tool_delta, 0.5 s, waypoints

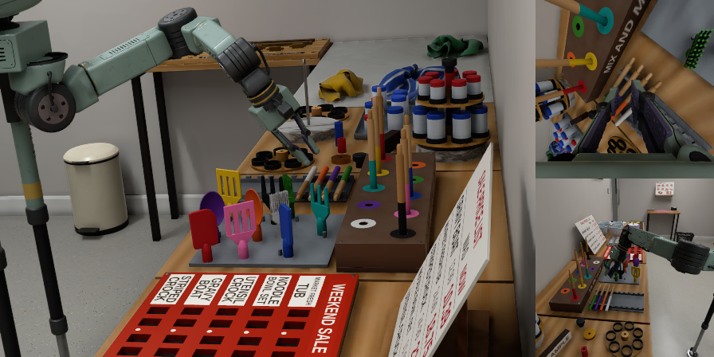R 36 535 1796, 50 86 14, -79 51 -34, 20. Base. Camera 655, -3 31 95, 100 8 0

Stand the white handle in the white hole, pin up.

R448514537462479561500
